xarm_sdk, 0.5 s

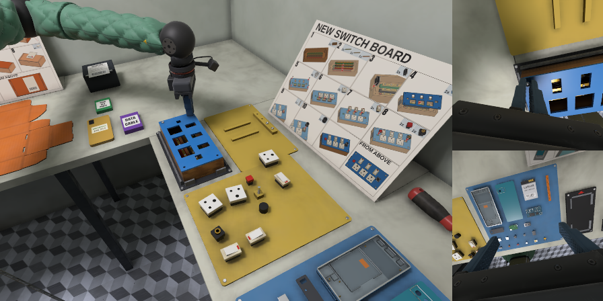R 703 -313 234, 0 0 -100, 0 -100 0, 110. L 618 412 60, 0 0 -100, -43 -91 0, 8. Base. Camera 459 -242 489, 28 69 -67, 90 -42 -6
right.set_servo_cartesian([703.2, -313.2, 233.6, 180.0, 0.1, 0.0])
right.set_gripper_position(850)
left.set_servo_cartesian([618.3, 412.3, 60.4, 179.9, 0.1, -25.2])
left.set_gripper_position(62)
base.move(0.0, 0.0, 0.0)

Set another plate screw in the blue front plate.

right.set_servo_cartesian([702.9, -313.5, 233.8, 180.0, 0.2, 0.0])
left.set_servo_cartesian([618.2, 412.0, 60.8, 179.8, 0.1, -27.5])
left.set_gripper_position(178)
